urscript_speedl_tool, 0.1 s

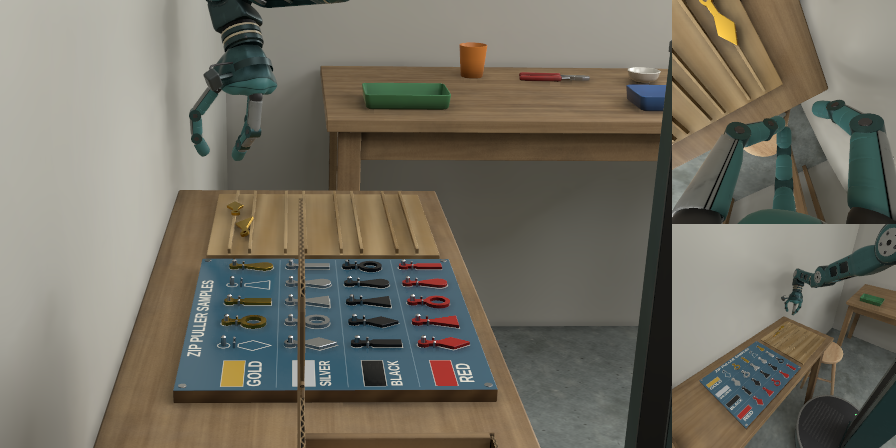R -146 435 1597, -12 99 0, -57 -7 82, 25, tips 0 -8 152, 40 23 153, -8 5 152. Base. Camera 1302, 1 33 95, 100 -2 0

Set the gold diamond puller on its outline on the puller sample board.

speedl(in_tool([0.049, -0.152, 0.010, 0.13, -0.18, 1.31]), a=5)
rq_move(215)
set_thumb([0.000, 0.000, 0.000])
set_index([0.000, 0.000, 0.000])
set_middle([0.000, 0.000, 0.000])
set_base([0.000, 0.000, 0.00])
